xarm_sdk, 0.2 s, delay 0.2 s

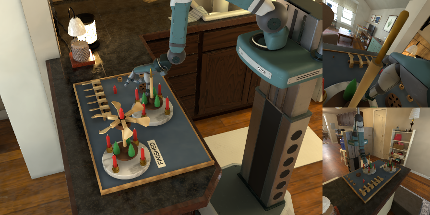R 531 -233 1023, 37 5 -93, 66 -72 22, 62, tips 15 -6 125, 15 99 126, 7 43 74. Base. Camera 955 994 2008, -31 -70 -65, -91 41 -1
arm.set_servo_cartesian([530.8, -233.2, 1022.6, 166.4, -17.8, 46.6])
arm.set_gripper_position(546)
arm.move_thumb(14.7, -5.5, 124.5)
arm.move_index(14.9, 99.1, 125.8)
arm.move_middle(6.6, 43.3, 74.0)
base.move(0.0, 0.0, 0.0)

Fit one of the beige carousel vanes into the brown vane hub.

arm.set_servo_cartesian([541.1, -235.4, 1018.5, 166.2, -28.5, 39.2])
arm.set_gripper_position(545)
arm.move_thumb(14.8, -5.1, 124.5)
arm.move_index(15.0, 99.1, 125.9)
arm.move_middle(6.6, 43.3, 74.1)
